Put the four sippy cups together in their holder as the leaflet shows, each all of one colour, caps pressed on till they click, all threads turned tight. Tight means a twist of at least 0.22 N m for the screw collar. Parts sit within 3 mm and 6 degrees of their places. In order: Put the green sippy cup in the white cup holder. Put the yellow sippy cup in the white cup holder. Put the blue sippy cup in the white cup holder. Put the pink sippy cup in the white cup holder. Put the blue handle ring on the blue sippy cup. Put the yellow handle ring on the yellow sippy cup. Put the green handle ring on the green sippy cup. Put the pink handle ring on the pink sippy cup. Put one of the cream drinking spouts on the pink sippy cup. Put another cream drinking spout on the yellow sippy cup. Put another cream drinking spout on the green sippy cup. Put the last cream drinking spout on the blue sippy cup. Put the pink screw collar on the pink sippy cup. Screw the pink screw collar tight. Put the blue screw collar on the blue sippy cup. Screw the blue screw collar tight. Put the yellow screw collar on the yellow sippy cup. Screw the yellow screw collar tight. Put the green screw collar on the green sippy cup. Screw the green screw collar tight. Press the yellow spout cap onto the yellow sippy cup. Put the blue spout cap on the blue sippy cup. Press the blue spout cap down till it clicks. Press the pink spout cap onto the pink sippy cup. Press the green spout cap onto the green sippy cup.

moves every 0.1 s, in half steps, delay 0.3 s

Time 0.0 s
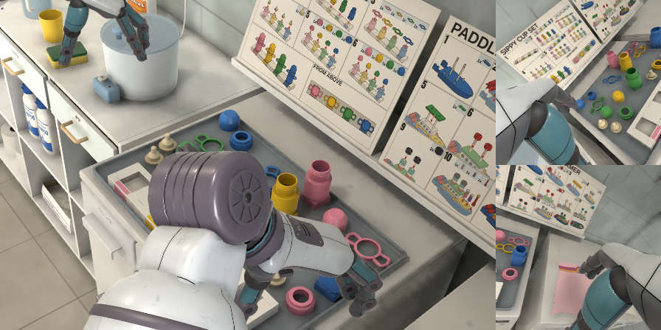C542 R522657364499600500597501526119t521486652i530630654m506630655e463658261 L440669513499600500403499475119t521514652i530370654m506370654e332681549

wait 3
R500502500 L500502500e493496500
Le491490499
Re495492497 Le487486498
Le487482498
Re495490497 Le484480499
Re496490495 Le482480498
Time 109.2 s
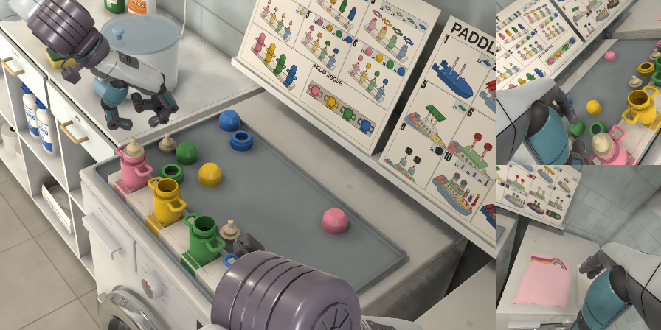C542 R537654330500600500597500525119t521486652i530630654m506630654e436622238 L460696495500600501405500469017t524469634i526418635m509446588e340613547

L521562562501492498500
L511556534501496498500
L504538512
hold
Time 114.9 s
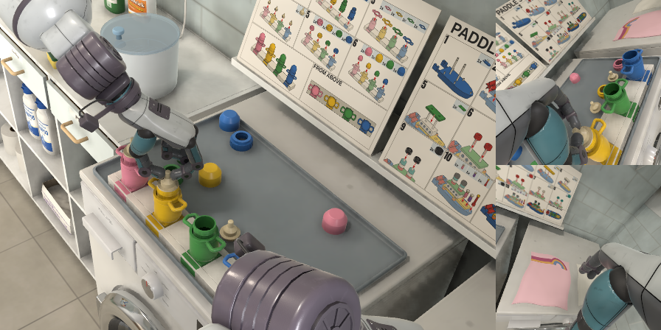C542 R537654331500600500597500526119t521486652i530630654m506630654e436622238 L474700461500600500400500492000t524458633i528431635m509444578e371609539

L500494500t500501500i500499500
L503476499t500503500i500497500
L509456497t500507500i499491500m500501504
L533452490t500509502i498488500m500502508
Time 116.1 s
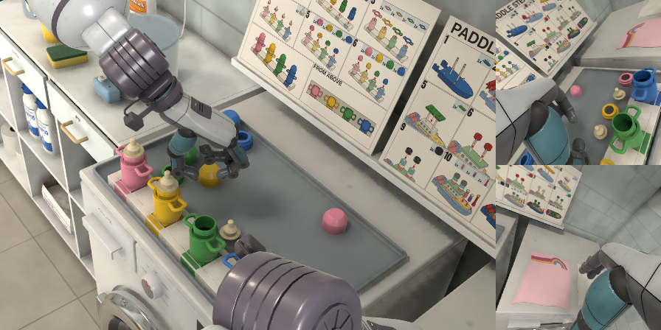C542 R537654330500600500597500525119t521486652i530630654m506630654e436622238 L493697457499600500400499492015t524467633i526417635m509446591e387606531

L510556499m500500501
L502534501
hold
hold
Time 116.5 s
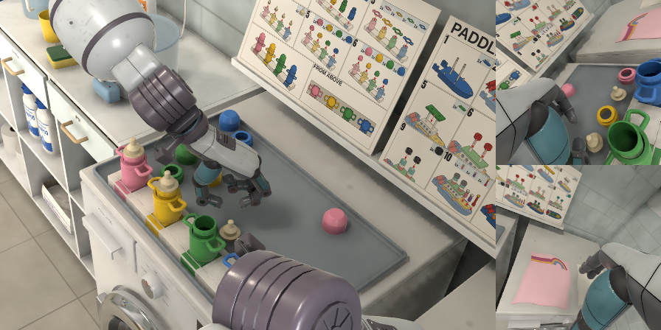C542 R537654331500600500597500526119t521486652i530630654m506630654e436622238 L502712455499600500400499492014t524466633i526417635m509446592e396614526

hold
hold
hold
hold
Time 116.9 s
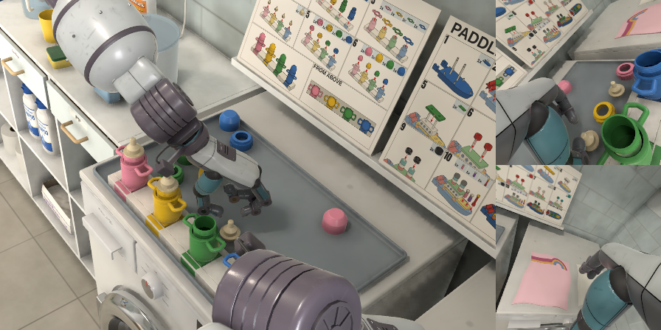C542 R537653331500600500597500526119t521486652i530630654m506630654e436622238 L502716455500600500400500492014t524466633i526417635m509446593e397616525

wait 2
L500516500t500497500i501504500
L500530500t500495500i501505500
L500538500i501505500
L503532499i501505500
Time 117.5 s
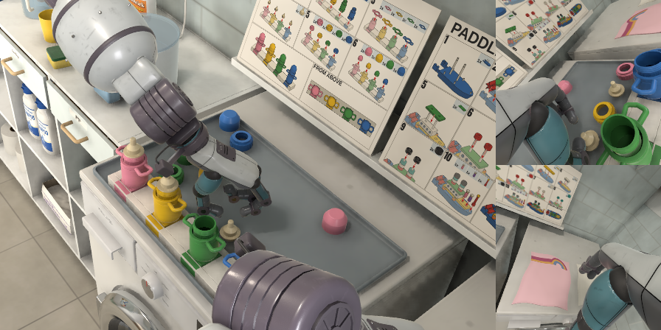C542 R537654331500600500597500526119t521486652i530630654m506630654e436622238 L502716455500600500400500492014t524466633i526417635m509446593e397617525

L503520499i500505500
L498510499t500499500i500505500
L498504499t499498500i500505500
Lt500496500i501505500
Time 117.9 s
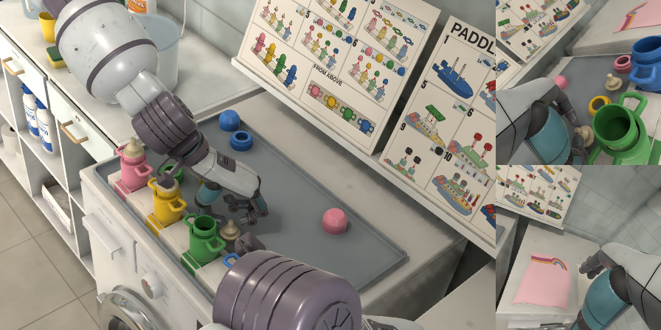C542 R537654331500600500597500526119t521486652i530630654m506630654e436622238 L503723455500600500400500492006t524461633i527424636m509446593e398620525

L500500500t500496500i500501500
L500492500t500500499i500501500
L500470500t500499498i500503498m500500499e499476502
L500442500t500497498i501505498m500501496
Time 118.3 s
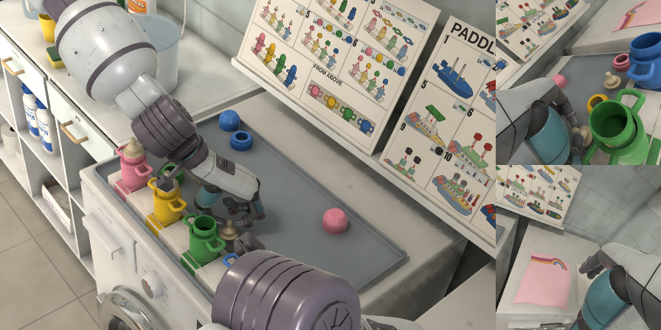C542 R537654331500600500597500526119t521486652i530630654m506630654e436622238 L502724455500600500400500492001t524459634i527429636m509446593e398621524

L500418500i501504498
L497408498t501495499i501504499m500500496
L492404487m500500496
L483410475502504501500m500500496e488446504
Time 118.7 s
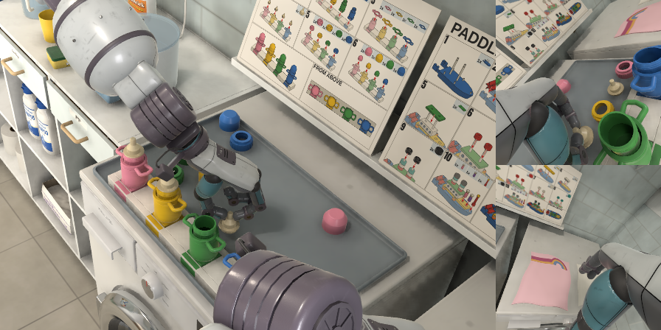C542 R537654331500600500597500526119t521486652i530630654m506630654e436622238 L503716455501600500400501492000t524459633i527431635m509446591e397617525

L466434446502508501500m500500496
L452460423502512501500
L453496426499512502500i500504498m500500496
L468510450499508502500
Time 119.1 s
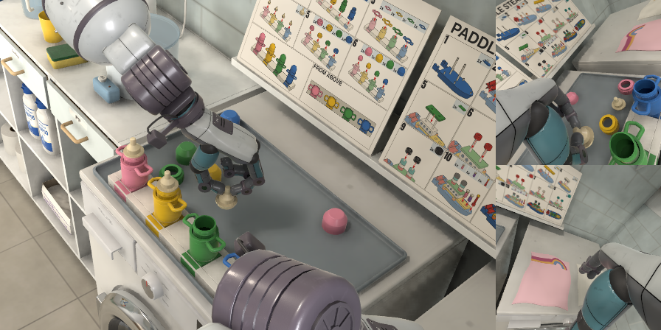C542 R537654331500600500597500526119t521486652i530630654m506630654e436622238 L500697451501600501400501494000t524458633i528431636m509446586e394608527

L484514477m500500497
Lm500499497
hold
hold
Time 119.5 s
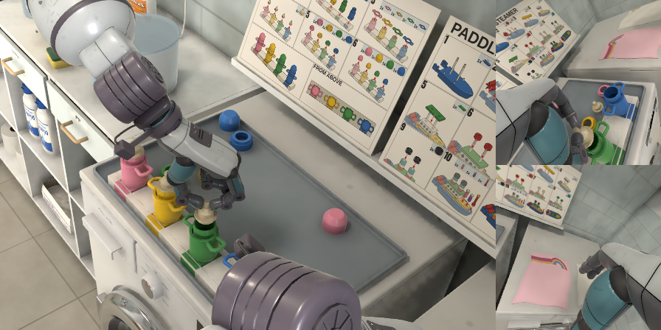C542 R537654330500600500597500525119t521486652i530630654m506630654e436622238 L492696438500600501400500501000t524458633i527431636m509446581e395606525

L502506501
L503512502
L503520502
L503520502
